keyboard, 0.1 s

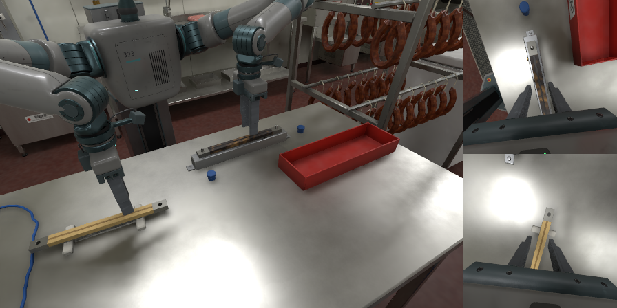R -271 441 417, 0 100 0, 48 0 -88, 45. L 41 418 703, 0 100 0, 40 0 -92, 45. Base. Camera 506, -2 60 80, 100 4 0

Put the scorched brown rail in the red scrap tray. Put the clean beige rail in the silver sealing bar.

R> a4 s3 i1 e1 L> a4 s2
